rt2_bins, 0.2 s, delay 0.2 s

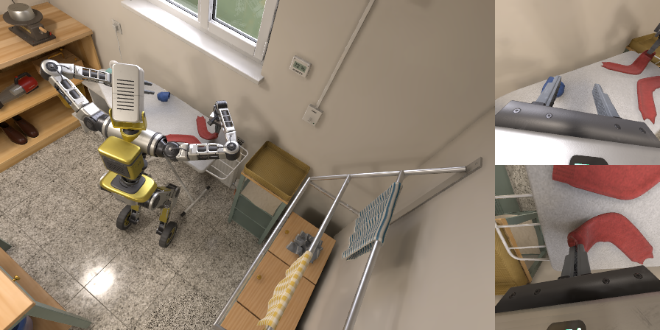R 393 -330 963, 0 1 -100, 8 100 1, 3. L 437 142 1058, 63 -64 -44, -75 -65 -14, 60. Base. Camera -681 -676 2195, 60 6 -80, 33 -93 18

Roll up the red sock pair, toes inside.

0 133 141 154 135 120 121 255 128 128 128 128 128 128 116 128 128 128
